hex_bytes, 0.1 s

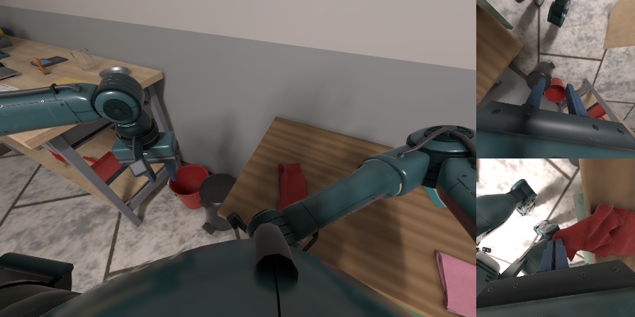R 59 478 99, 4 100 2, 50 -4 86, 3. L -184 351 266, 0 100 2, -99 1 -11, 40. Base. Camera 1294, 0 73 68, 100 0 0

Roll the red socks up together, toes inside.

800800800800800800FFC7B86E184981A7A283AA33800800800
